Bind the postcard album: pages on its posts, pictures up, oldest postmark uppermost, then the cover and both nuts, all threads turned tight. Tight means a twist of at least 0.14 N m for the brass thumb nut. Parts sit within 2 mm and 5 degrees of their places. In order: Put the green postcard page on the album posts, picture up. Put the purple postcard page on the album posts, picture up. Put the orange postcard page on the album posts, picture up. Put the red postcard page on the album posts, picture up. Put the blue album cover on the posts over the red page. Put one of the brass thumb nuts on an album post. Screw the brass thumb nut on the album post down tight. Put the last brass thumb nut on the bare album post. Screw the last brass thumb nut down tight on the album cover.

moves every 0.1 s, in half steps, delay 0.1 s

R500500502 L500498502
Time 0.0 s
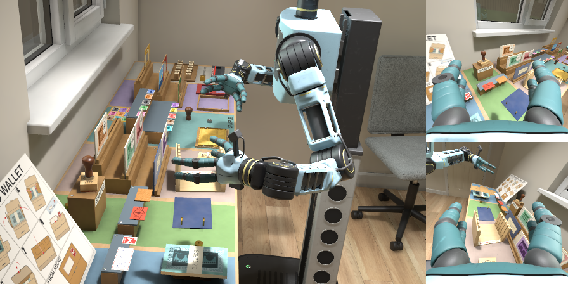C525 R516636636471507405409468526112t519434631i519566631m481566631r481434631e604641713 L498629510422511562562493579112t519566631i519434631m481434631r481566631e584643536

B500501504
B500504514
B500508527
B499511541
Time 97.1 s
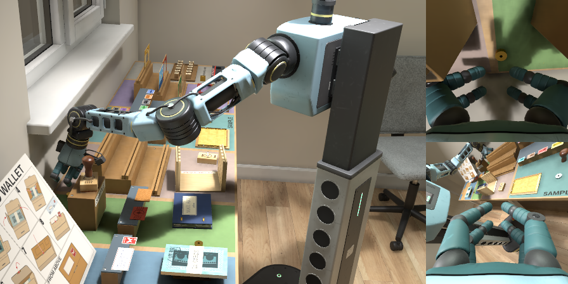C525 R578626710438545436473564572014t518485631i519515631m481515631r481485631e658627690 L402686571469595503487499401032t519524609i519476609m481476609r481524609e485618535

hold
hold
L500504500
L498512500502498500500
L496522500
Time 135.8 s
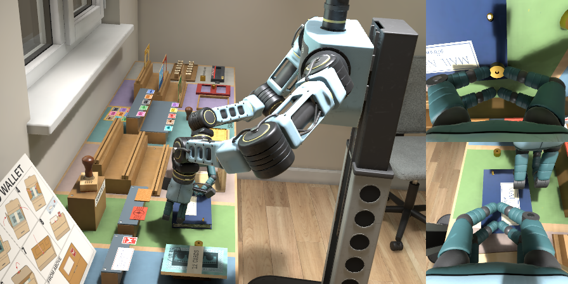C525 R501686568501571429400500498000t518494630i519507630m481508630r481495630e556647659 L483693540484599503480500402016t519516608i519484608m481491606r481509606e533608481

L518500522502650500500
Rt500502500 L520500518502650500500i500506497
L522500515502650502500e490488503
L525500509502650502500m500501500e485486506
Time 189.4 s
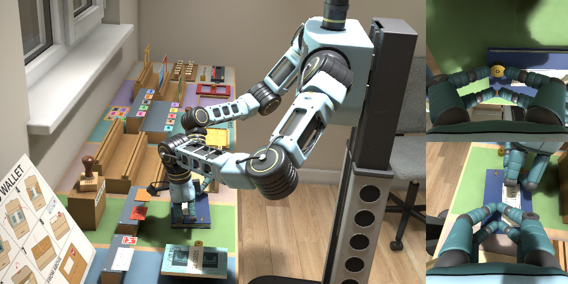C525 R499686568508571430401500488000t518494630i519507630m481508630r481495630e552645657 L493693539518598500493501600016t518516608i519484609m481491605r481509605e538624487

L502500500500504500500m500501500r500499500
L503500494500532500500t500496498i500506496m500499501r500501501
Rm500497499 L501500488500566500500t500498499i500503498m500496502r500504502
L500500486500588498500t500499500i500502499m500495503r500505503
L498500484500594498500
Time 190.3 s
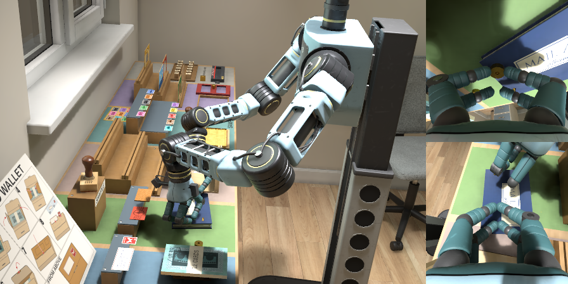C525 R499686568508571430401500488000t518494630i519507630m481508630r481495630e552645657 L492693536515598490552500586016t519516608i519485608m481489607r481511607e536623487

hold
Lm500501499
Lt500495498i500507496m500499500r500501500
Lt500496498i500506496m500498501r500502501
L502500500500502500500i500505497
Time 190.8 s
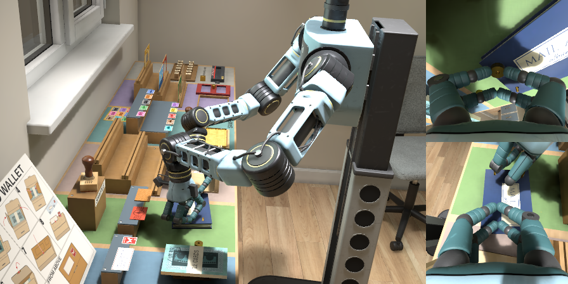C525 R499686568508571430401500488000t518494630i519507630m481508630r481495630e552645657 L492693535515598490557500582015t519516608i519485608m481493604r481507605e536622487

L502500500500504500500m500498501r500502501
L500500498500508500500
L500500498500508500500
L500500498500508500500
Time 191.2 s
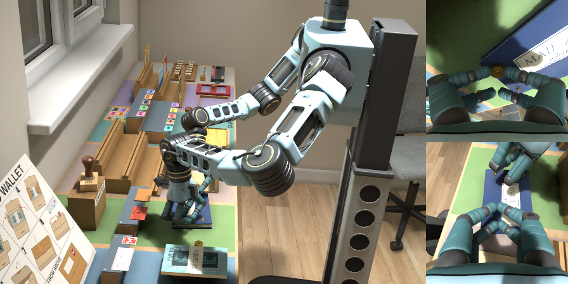C525 R499686568508571430401500488000t518494630i519507630m481508630r481495630e552645657 L492693535515598489559500581015t519516608i519485608m481491605r481510606e536622487

L502500498500506500500i500507496m500501499r500499499
Lt500495498m500502499r500498499
hold
hold
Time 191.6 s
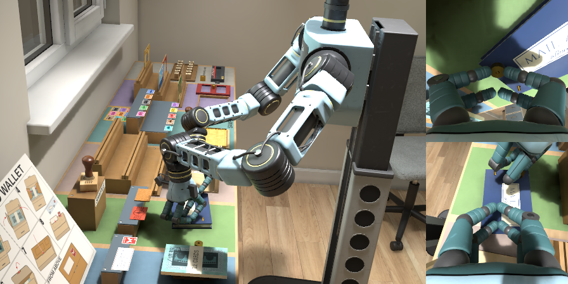C525 R499686568508571430401500488000t518494630i519507630m481508630r481495630e552645657 L492693535514598489562500579015t519516608i519485608m481492605r481508605e536622487

Lt500498499i500504498m500499500r500501500
Lt500501500i500501500
Lt500502500i500498500m500497500r500503500
Lt500504500i500496500m500495501r500505501
Lt500507500i500493500m500490502r500510502
Lt500507501i500492500m500490503r500510503
L500500502t500503501i500492501m500491503r500508503
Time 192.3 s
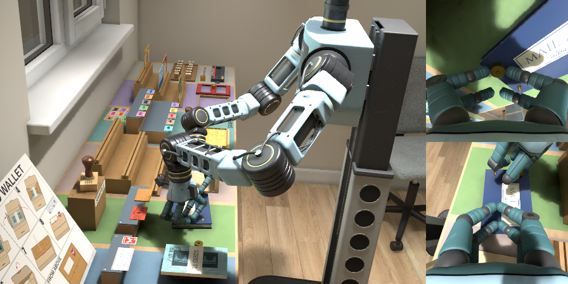C525 R499686568508571430401500488000t518494630i519507630m481508630r481495630e552645657 L492693535514598489562500579020t519519608i519483609m481488605r481512605e536622487

Lr500505502
Lr500503501
Lt500499501
Rr500502499
hold
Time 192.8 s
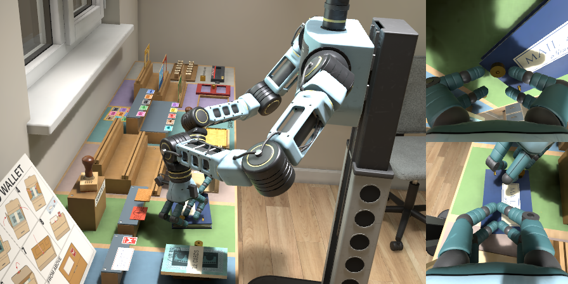C525 R499686568508571430401500488000t518494630i519507630m481508630r481495630e552645657 L492693535514598489562500579032t519523609i519475609m481478608r481521608e536622487

hold
L500500496500522500500t500499500i500502500
L501500494500546500500
L497500492500570500500i500503500
L493500493500582500500
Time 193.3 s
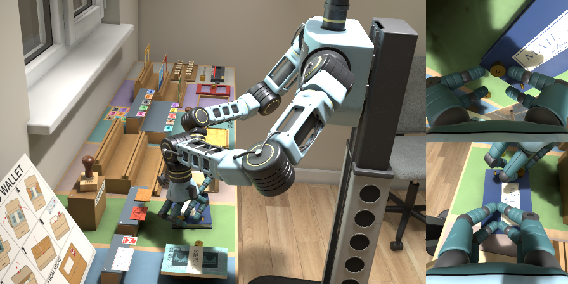C525 R499686568508571430401500488000t518494630i519507630m481508630r481495630e552645657 L492693534512598487573500569029t519522609i519476609m481478609r481522608e536622487

L493502495500572500500
L494502497500552500500i500501501
L498504498498528500500
L500504500
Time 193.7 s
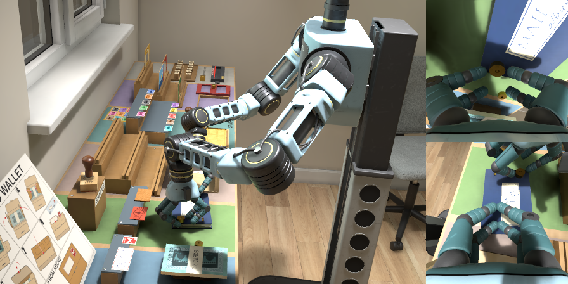C525 R499686568508571430401500488000t518494630i519507630m481508630r481495630e552645657 L490693533507598484593500537027t519521609i519478609m481478609r481522608e535620486

Lt500501501
L502504502500502500500
hold
hold
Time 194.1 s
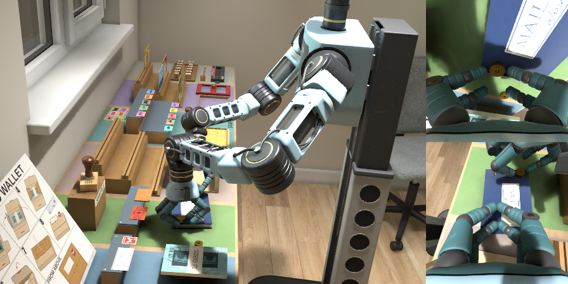C525 R499686568508571430401500488000t518494630i519507630m481508630r481495630e552645657 L490693533506598484594500533026t519521609i519479609m481478609r481522608e535620486

Lt500502501i500499501
hold
Lt500496501i500505501m500504501r500496501
hold
Lt500495500m500505500r500495500
Rm500498499 Lt500495500i500505500m500505500r500495500
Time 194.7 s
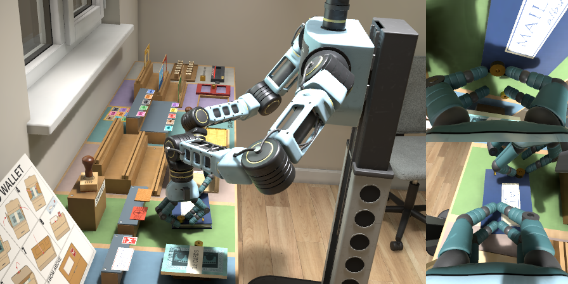C525 R499686568508571430401500488000t518494630i519507630m481508630r481495630e552645657 L490693533506599484594500533022t519518609i519480609m481481609r481519609e535620486

Lt500501500i500505500m500504500r500496500
Lt500501500
Lt500499500i500501500m500501500r500499500
Lt500494497i500507496m500506496r500494496
Lt500490494i500513491m500512491r500488491
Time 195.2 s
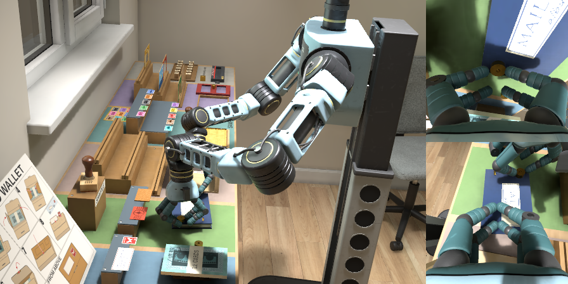C525 R499686568508571430401500488000t518494630i519507630m481508630r481495630e552645657 L490693533506599484594500533021t519518609i519481609m481485609r481515609e535620486

L502504502t500488492i500517488m500515488r500485488
L500502500498504500500t500491494i500513491m500509493r500491493
L498500500498514500500t500492496i500512494m500503499r500497499e492494501
L496500500500522500500t500493497i500510495m500501501r500499501
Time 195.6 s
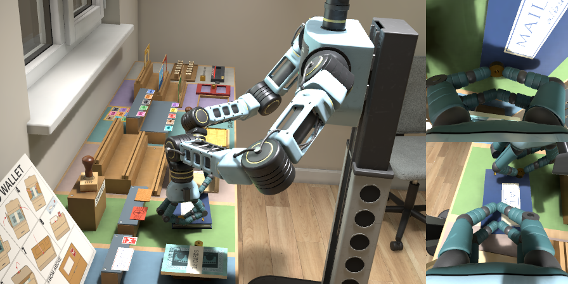C525 R499686568508571430401500488000t518494630i519507630m481508630r481495630e552645657 L490693533506598484595500532014t519515607i519484607m481494602r481505602e535620486

L496500500500526500500t500494498i500508496m500500501r500500501
L496502500500526500500t500495498i500507497m500500501r500501501
Rm500497499 L496502502500522500500t500496499i500506498m500499501r500501501
L498502502500516500500t500497499i500505498m500498501r500502501
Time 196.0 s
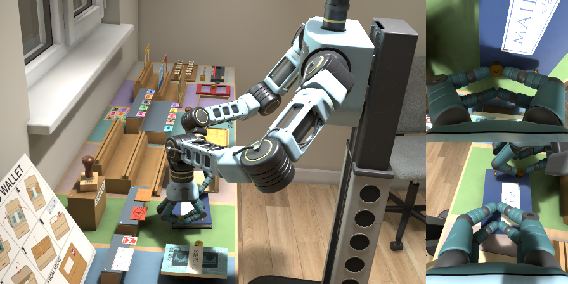C525 R499686568508571430401500488000t518494630i519507630m481508630r481495630e552645657 L489693533504598483598500519015t519515608i519484608m481493605r481507605e535619485

L498502502500512500500i500504498m500497501r500502501
L498502500498508500500i500503499r500502502
L500502500t500497499m500498501
Li500504498
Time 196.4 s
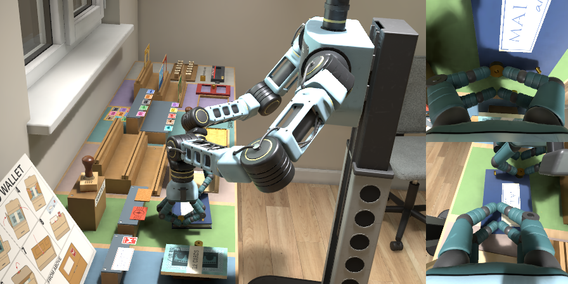C525 R499686568508571430401500488000t518494630i519507630m481508630r481495630e552645657 L489693533502598483599500511015t519515608i519484608m481491606r481509606e535619485

Lm500501500r500500499
Lm500501500r500500499
Rr500503499 L500502500500500500500
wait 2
L500504500500502500500t500496498i500506497m500501499r500498499
Lt500492495i500511493m500506495r500494495
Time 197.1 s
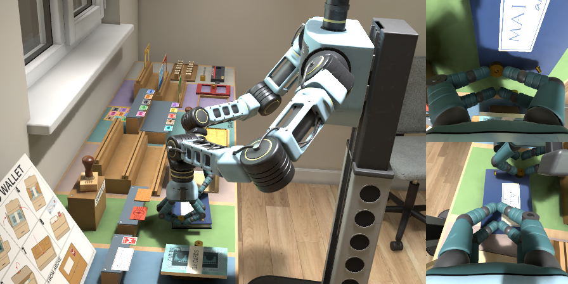C525 R499686568508571430401500488000t518494630i519507630m481508630r481495630e552645657 L489693533502598483600500509015t519515608i519483608m481491606r481509606e535619485

L500504500500504500500t500489493i500516489m500510492r500489492
L500504500498506500500r500491493
L498504500498514500500i500516489r500493495
L496504502498522500500
